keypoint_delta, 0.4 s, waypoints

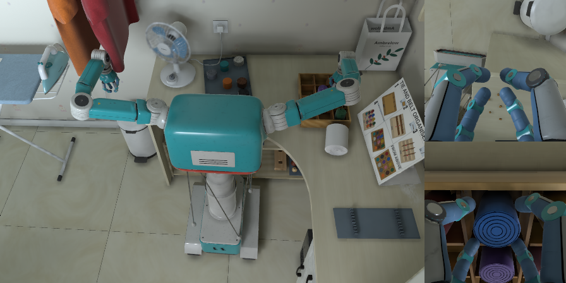R 561 1548 1419, 0 100 1, -76 1 -65, 60, tips 0 -37 123, 37 0 123, 0 37 124, -37 0 123. L -606 1422 1375, -1 100 -1, -73 0 68, 20, tips 0 17 123, 17 0 123, 0 -17 123, -17 0 123. Base. Camera 1621, -6 81 58, 100 7 0

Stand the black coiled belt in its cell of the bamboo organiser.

R500456499503500504496500498t500500500i500500500m500501500r500500500 L500500500503500497496500503i500500500m500500500r501500500 B500500500
